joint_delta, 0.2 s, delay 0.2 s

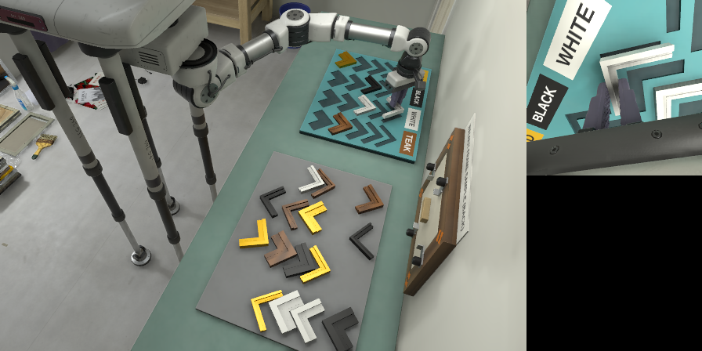R joints -65 96 91 66 84 92 43, 782 341 53, 0 0 -100, -69 -72 0, 13. Torso joints 601. Base. Camera 721 -730 896, -22 58 -79, 93 36 0

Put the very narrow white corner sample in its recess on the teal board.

R502495504496504494508494
